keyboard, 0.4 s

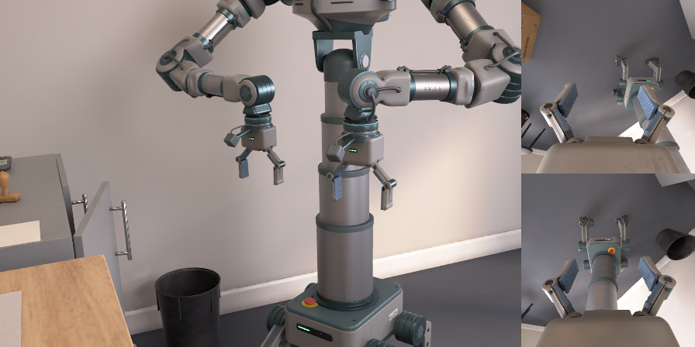R -18 420 1406, 0 100 0, -77 0 64, 96. L 172 378 1086, 0 100 0, -77 0 64, 96. Base. Camera 1245, -1 27 96, 100 5 0

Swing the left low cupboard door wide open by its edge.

R> d2 s1 L> d2 f1 s1 B 0 1 0.0
